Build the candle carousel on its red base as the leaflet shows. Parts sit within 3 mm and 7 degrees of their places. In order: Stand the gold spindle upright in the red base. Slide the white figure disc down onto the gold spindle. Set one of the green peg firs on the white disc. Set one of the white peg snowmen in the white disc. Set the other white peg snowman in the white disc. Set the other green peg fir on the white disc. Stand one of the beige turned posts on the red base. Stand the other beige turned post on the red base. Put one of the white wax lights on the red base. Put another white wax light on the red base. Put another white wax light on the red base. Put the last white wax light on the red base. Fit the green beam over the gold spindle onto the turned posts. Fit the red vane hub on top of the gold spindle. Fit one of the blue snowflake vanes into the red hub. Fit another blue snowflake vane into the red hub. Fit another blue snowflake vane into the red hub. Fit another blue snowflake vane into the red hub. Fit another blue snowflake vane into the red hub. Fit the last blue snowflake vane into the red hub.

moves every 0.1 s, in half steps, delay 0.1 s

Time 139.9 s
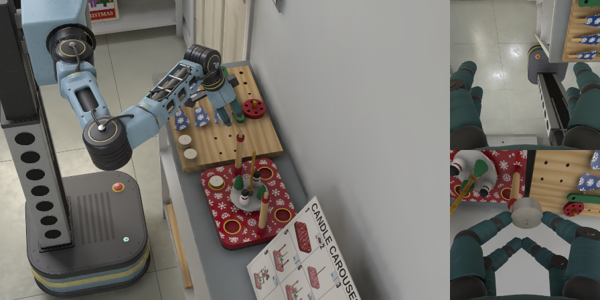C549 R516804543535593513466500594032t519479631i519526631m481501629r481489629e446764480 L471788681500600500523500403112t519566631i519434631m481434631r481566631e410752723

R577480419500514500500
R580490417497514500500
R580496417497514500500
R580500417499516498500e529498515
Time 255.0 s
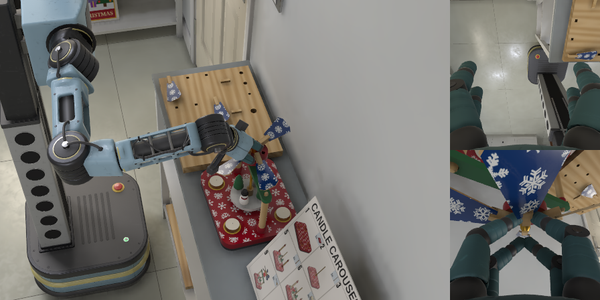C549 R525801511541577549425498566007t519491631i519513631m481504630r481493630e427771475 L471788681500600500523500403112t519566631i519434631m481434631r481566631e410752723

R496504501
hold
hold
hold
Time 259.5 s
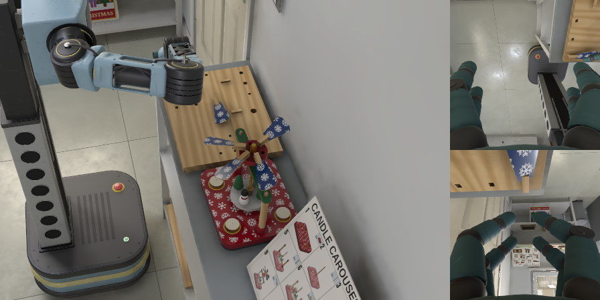C549 R469839628485577562403499477021t519481631i519519631m481518631r481482631e484760525 L471788682500600500523500403112t519566631i519434631m481434631r481566631e410752723

R497538500
R498518497
hold
hold
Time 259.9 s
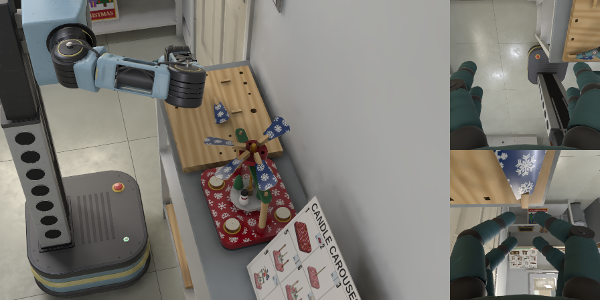C549 R469845629484577562403500475021t519481631i519519631m481518631r481482631e485766528 L471788682500600500523500403112t519566631i519434631m481434631r481566631e410752723

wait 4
R498500497
hold
hold
R497506510
R493514520
R493528523
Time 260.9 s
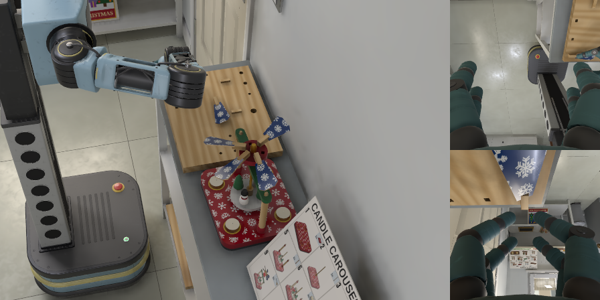C549 R469846629484577562403500475021t519481631i519519631m481518631r481482631e485766528 L471788682500600500523500403112t519566631i519434631m481434631r481566631e410752723

R493538520
R496540511
R497534502
R496522498
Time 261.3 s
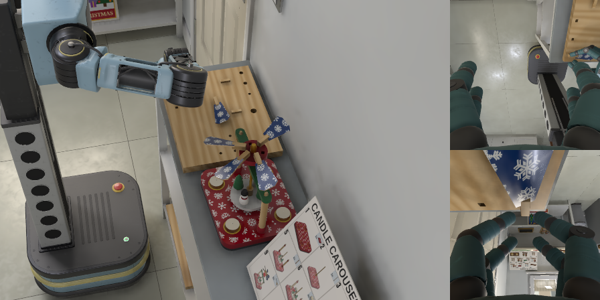C549 R468851633484577562403500475021t519481631i519519631m481518631r481482631e486770533 L471788682500600500523500403112t519566631i519434631m481434631r481566631e410752723

hold
hold
hold
R499500498
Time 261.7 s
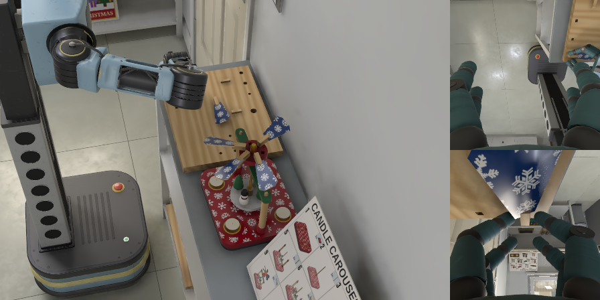C549 R468854633484577562403500475021t519481631i519519631m481518631r481482631e486772533 L471788682500600500523500403112t519566631i519434631m481434631r481566631e410752723

hold
Rt500505500i500494500m500495500r500506500
R498498501502500499500
Rt500505500i500494500r500506500
Rt500505500i500494500m500495500r500506500
Rt500505500i500494500r500506500
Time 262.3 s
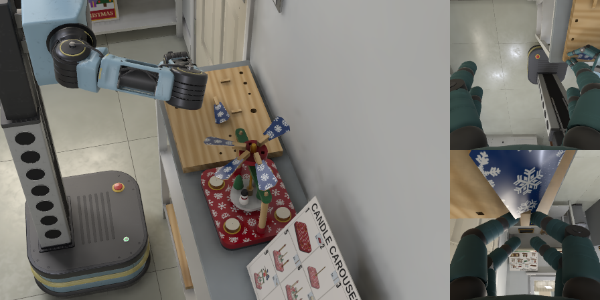C549 R468854633484576562403500475011t519486631i519514631m481514631r481487631e486773534 L471788682500600500523500403112t519566631i519434631m481434631r481566631e410752723

Rt500500499i500499499m500495500r500506499
Rt500499499m500495500r500506499
Rr500504500
Rm500495500
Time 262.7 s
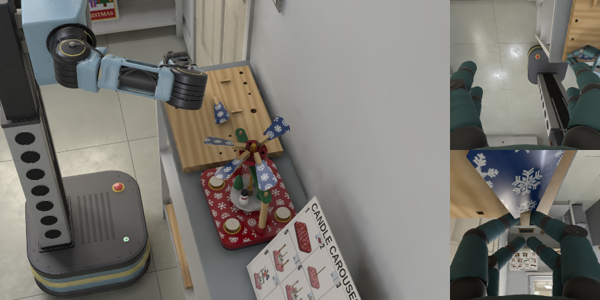C549 R468854633484576563403500475010t519487631i519513632m481509631r481494631e486773534 L471788682500600500523500403112t519566631i519434631m481434631r481566631e410752723

Rt500504499i500493498m500495498r500505498
Rt500508497i500487495m500489494r500511494
Rt500511496i500483493m500485492r500516491
hold
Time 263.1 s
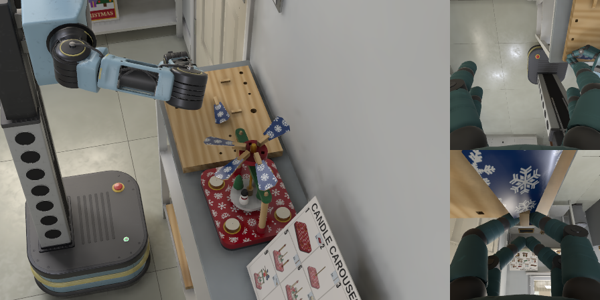C549 R468854633484576563403500475008t519487631i519511631m481507631r481495631e486773534 L471788682500600500523500403112t519566631i519434631m481434631r481566631e410752723

Rt500510496
Ri500484493
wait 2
R499488498
R499476498
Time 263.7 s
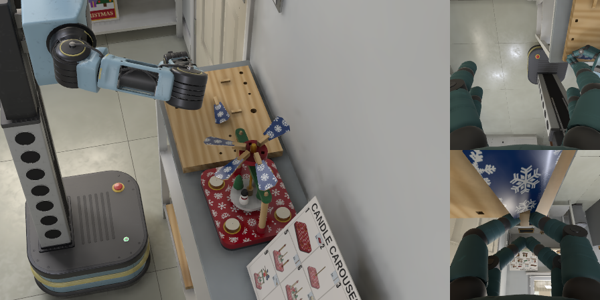C549 R468854633484576563403500475007t519488630i519511631m481507631r481496631e486773534 L471788682500600500523500403112t519566631i519434631m481434631r481566631e410752723

R499460498e502470496
R498448497500502500500e501464492
R498424497499510498500e500456483
R498402497500522500500
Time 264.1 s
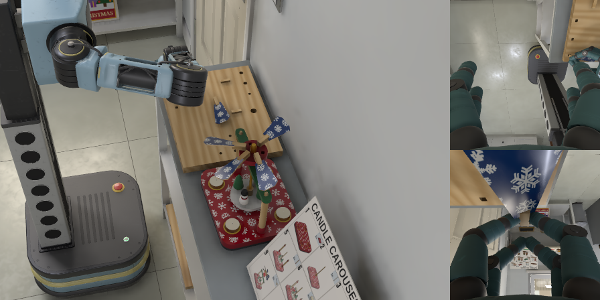C549 R468847633485576563403500476007t519488630i519511631m481507631r481496631e486769533 L471788682500600500523500403112t519566631i519434631m481434631r481566631e410751723

R501382494500532500500
R503372490500540500500
R506374488499546498500
R509380486499548498500
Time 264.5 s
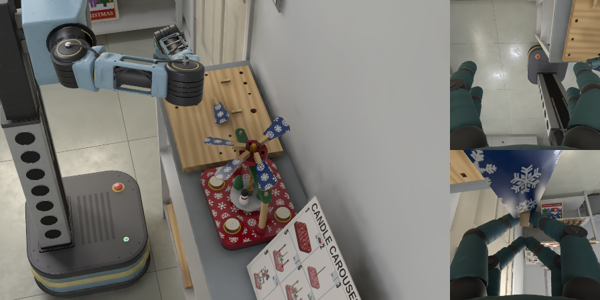C549 R469828632497577564400501495007t519488630i519511631m481507631r481496631e485762527 L471788682500600500523500403112t519566631i519434631m481434631r481566631e410752723

R512388483502550499500
R514396479502550499500
R518404474500550500500
R521412471500550500500e487448492
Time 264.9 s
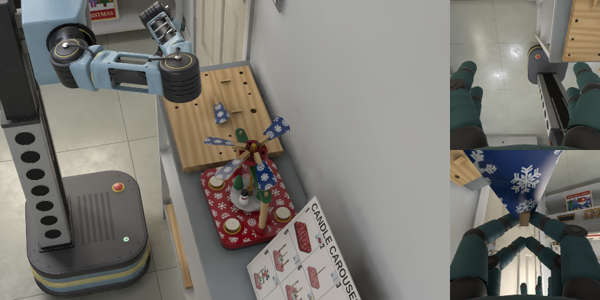C549 R472809629516577562403501523007t519488630i519511631m481507631r481496631e483754523 L471788682500600500523500403112t519566631i519434631m481434631r481566631e410752723

R525418466500550500500e484448492
R528426461499550498500
R535434456499550498500
R540444450499550498500
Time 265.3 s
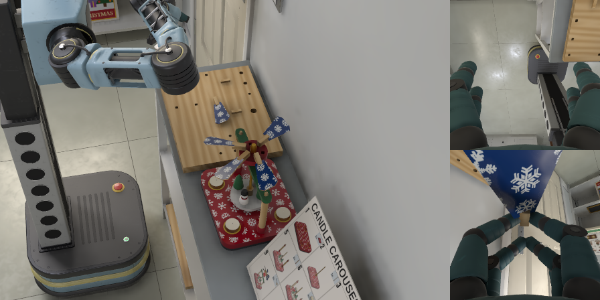C549 R477796624533577555413502550007t519488630i519511631m481507631r481496631e480746521 L471788682500600500523500403112t519566631i519434631m481434631r481566631e410752723

R545454446500550500500
R548464444498550501500
R549474443498550501500
R551482441497550500500
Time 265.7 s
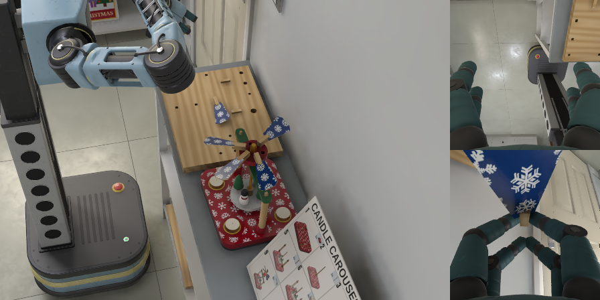C549 R485788615547577543431502572007t519488630i519511631m481507631r481496631e478741518 L471788682500600500523500403112t519566631i519434631m481434631r481566631e410752723

R553488440499550498500e488488487
R554492442499550498500
R555494443497550500500
R556496445498550501500
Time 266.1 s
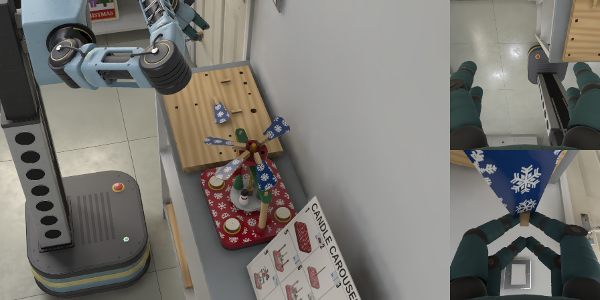C549 R494786605557577528454502589007t519488630i519511631m481507631r481496631e475740515 L471788682500600500523500403112t519566631i519434631m481434631r481566631e410752723

R556496445498552501500
R557496447500552500500
R556496448499550498500
R556496448497550500500
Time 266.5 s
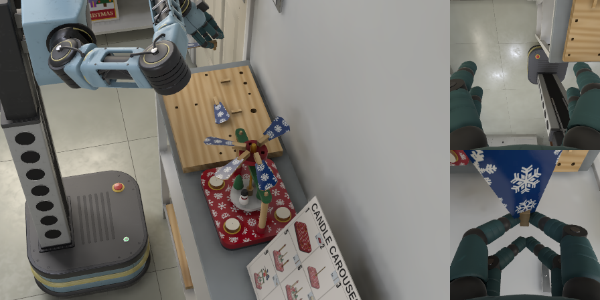C549 R504786596562578509482503598007t519488630i519511631m481507631r481496631e475739514 L471788682500600500523500403112t519566631i519434631m481434631r481566631e410752723

R557496447497550500500
R559496448497550500500e504494512
R557496447500550500500e503494510
R556496445500550500500
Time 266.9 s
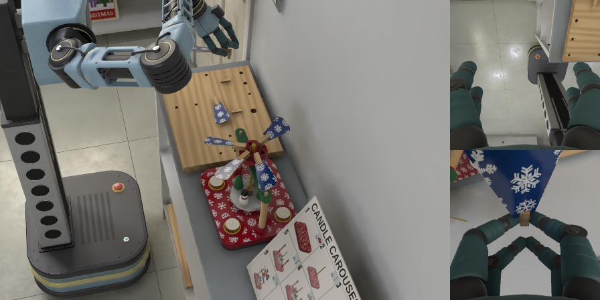C549 R514785587562578490511504599007t519488630i519511631m481507631r481496631e476739515 L471788682500600500523500403112t519566631i519434631m481434631r481566631e410752723

R554496442500550500500
R554496439499550498500
R552496433499550498500
R548496428498550501500
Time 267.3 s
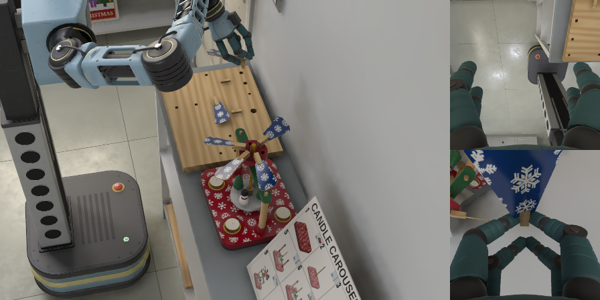C549 R524785577556578473539504592007t519488630i519511631m481507631r481496631e476739517 L471788682500600500523500403112t519566631i519434631m481434631r481566631e410752723

R542498423500550500500
R534500416500550500500
R525502411499550498500e495504486
R518504404498550501500e491502482
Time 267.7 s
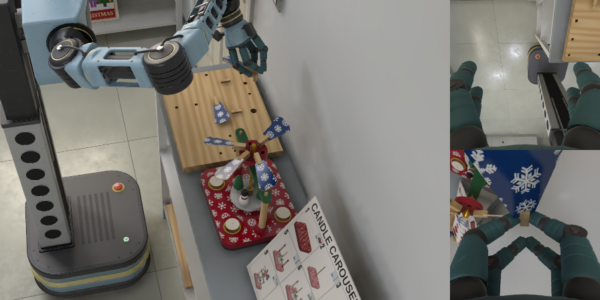C549 R531785564546579458563504577007t519488630i519511631m481507631r481496631e477741516 L471788682500600500523500403112t519566631i519434631m481434631r481566631e410752723

R508504398498548501500e485492476
R499508393500548500500e481496469
R490512384500548500500e476502458
R483520378500548500500
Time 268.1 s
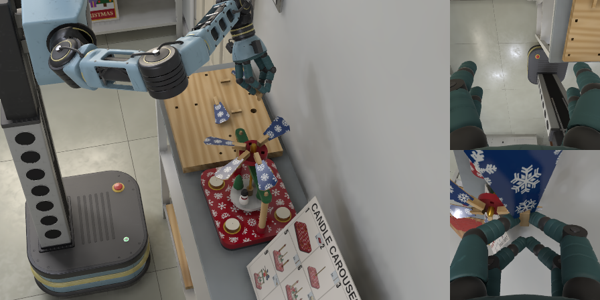C549 R532786546532579447582505556007t519488630i519511631m481507631r481496631e474740512 L471788682500600500523500403112t519566631i519434631m481434631r481566631e410752723

R477532380500546500500
R475542391498540501500
R478544421498528501500
R484540452498518501500
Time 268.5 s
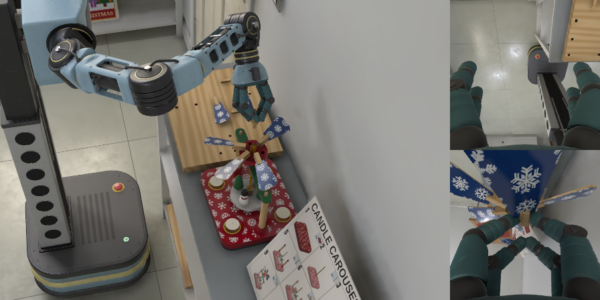C549 R529792527517579441594505534007t519488630i519511631m481507631r481496631e470744503 L471788681500600500523500403112t519566631i519434631m481434631r481566631e410752723

R490526477
R494512492500504500500
hold
hold
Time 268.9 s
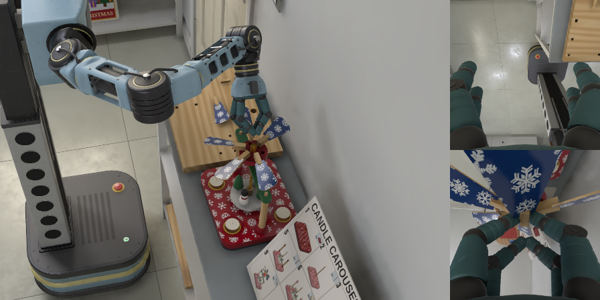C549 R527796523513579440596505528007t519488630i519511631m481507631r481496631e468747500 L471788682500600500523500403112t519566631i519434631m481434631r481566631e410752723

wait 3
R497504500502500496500
R494508499504500492500
R493510498
R496510498
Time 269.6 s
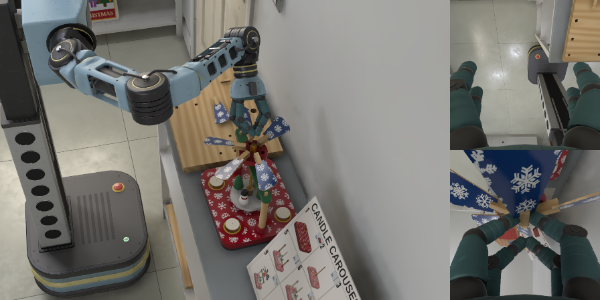C549 R527797523515579441596503528007t519488630i519511631m481507631r481496631e468747499 L471788682500600500523500403112t519566631i519434631m481434631r481566631e410752723

R496512498
R499512498
R497512500
R497510500
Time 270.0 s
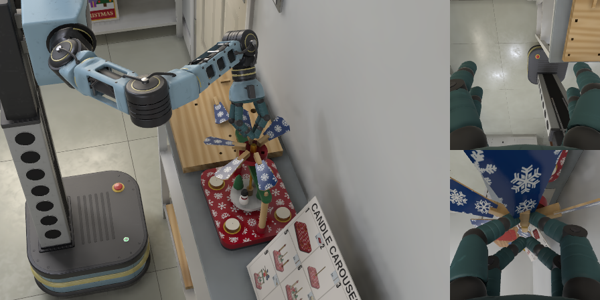C549 R527799522516579441596502528007t519488630i519511631m481507631r481496631e467748498 L471788681500600500523500403112t519566631i519434631m481434631r481566631e410752723

R497512500
R498512501
R498512501
R498510501
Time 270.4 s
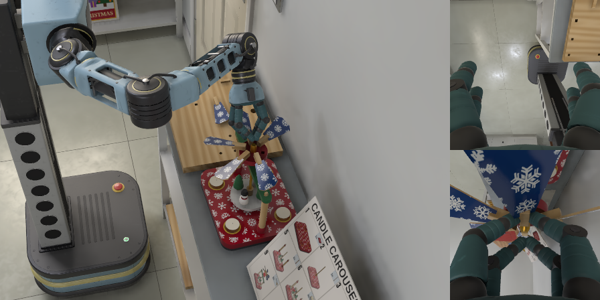C549 R527801522516579441596502528007t519488630i519511631m481507631r481496631e467749498 L471788681500600500523500403112t519566631i519434631m481434631r481566631e410752723

R499508498
hold
hold
R497498500
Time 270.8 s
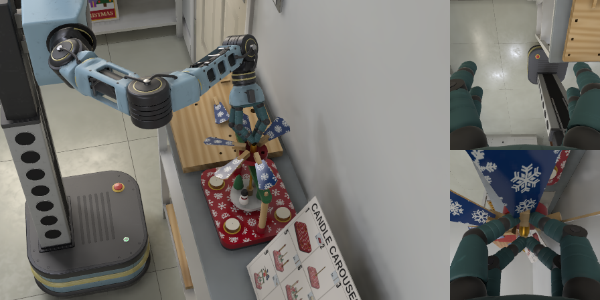C549 R527802522516579441596502528007t519488630i519511631m481507631r481496631e468749498 L471788681500600500523500403112t519566631i519434631m481434631r481566631e410752723

hold
hold
hold
Rt500508497i500488495m500488494r500512494
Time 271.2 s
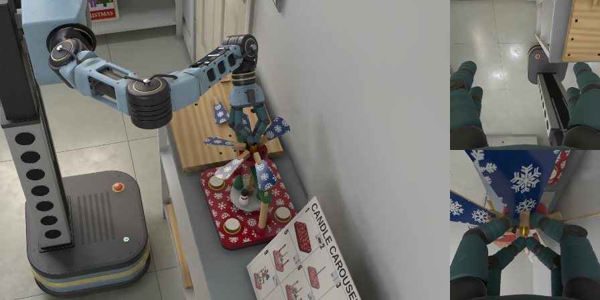C549 R527802522516579441596502528007t519488630i519511631m481507631r481496631e468749498 L471788681500600500523500403112t519566631i519434631m481434631r481566631e410752723

Rt500503499i500495498m500495498r500505498
Rt500499500i500501500m500501500r500499500
Rt500497500i500503500m500503500r500497500
Rt500495500i500504500m500505500r500495500
Rt500492500i500507500m500509500r500488500
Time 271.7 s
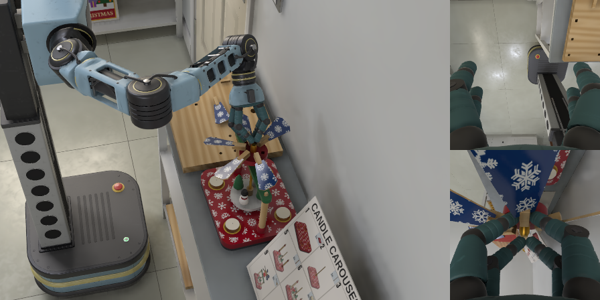C549 R527802522516579441596502528012t519486631i519514631m481509631r481493631e468749498 L471788681500600500523500403112t519566631i519434631m481434631r481566631e410752723

Rt500496500i500505500m500509500
Rt500499500i500503500
hold
R497498500
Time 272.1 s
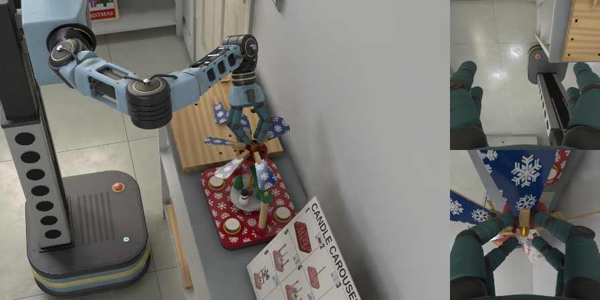C549 R527802522516579441596502528022t519481631i519519631m481518631r481482631e468749498 L471788681500600500523500403112t519566631i519434631m481434631r481566631e410752723

R497496500
R497486500
R497474500
R496458505e499480506
R493446518
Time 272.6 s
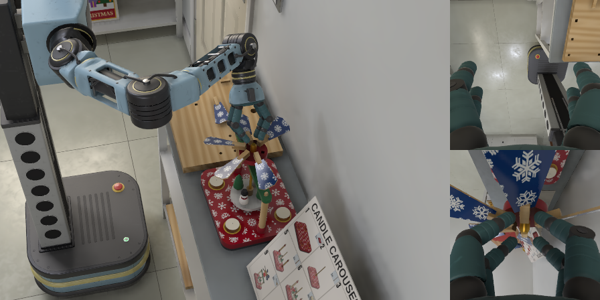C549 R527801522516579441596502528021t519481631i519519631m481519631r481482631e467749498 L471788681500600500523500403112t519566631i519434631m481434631r481566631e410752723

R488454544502502499500
R480472573503502500500
R473498606e537470562
R468518630503500500500e544468582
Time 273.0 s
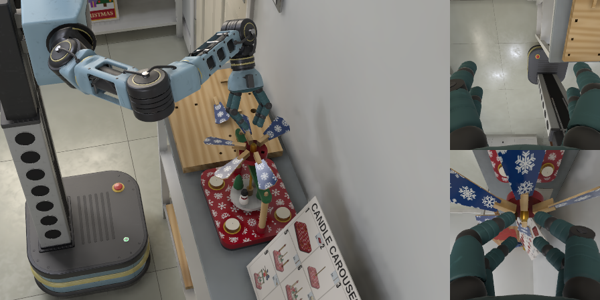C549 R526793528516580442596501528021t519481631i519519631m481519631r481482631e469745501 L471788681500600500523500403112t519566631i519434631m481434631r481566631e410752723

R465532642506502501500e548472597
R461540647e545472609
R461544647508502501500e543484613
R461546647508502501500e540500615
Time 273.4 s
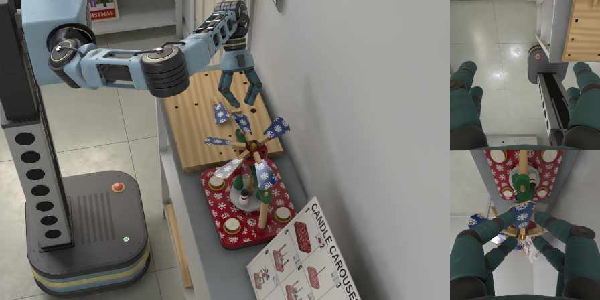C549 R521797551515581443596501527021t519481631i519519631m481519631r481482631e476740516 L471788682500600500523500403112t519566631i519434631m481434631r481566631e410752723

R461548647508502501500e535514619
R461548647508502501500e529524621
R461550647508502501500e521530624
R462556645508502501500e513538623
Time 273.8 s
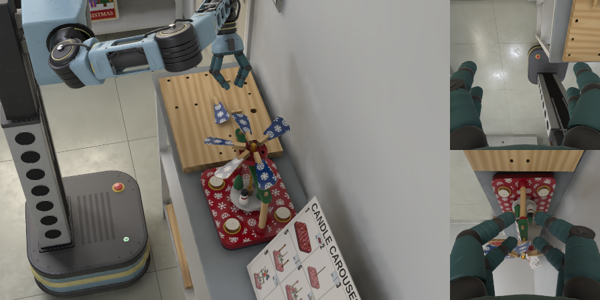C549 R514805576514582445597501526021t519481631i519519631m481519631r481482631e482741535 L471788682500600500523500403112t519566631i519434631m481434631r481566631e410752723

R464570635508502501500e507550618
R468586620508500501500e501560610
R474606595508500501500e496568588
R480620570508500501500e494572575
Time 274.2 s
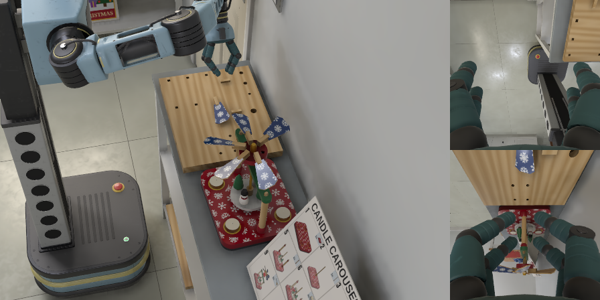C549 R509816599513584448597501525021t519481631i519519631m481519631r481482631e484748556 L471788682500600500523500403112t519566631i519434631m481434631r481566631e410752723

R487626545507500500500
R492624529506500498500
R495602514
R496574505
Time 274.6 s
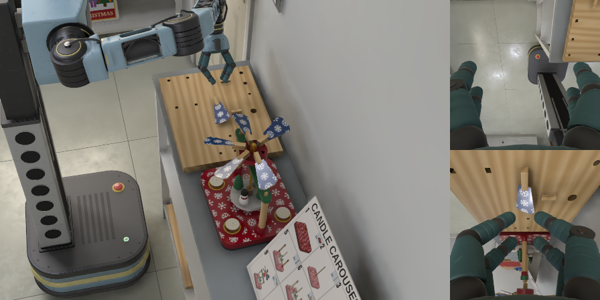C549 R506836609512586450597501524021t519481631i519519631m481519631r481482631e483760567 L471788682500600500523500403112t519566631i519434631m481434631r481566631e410752723

R499542498
hold
hold
hold
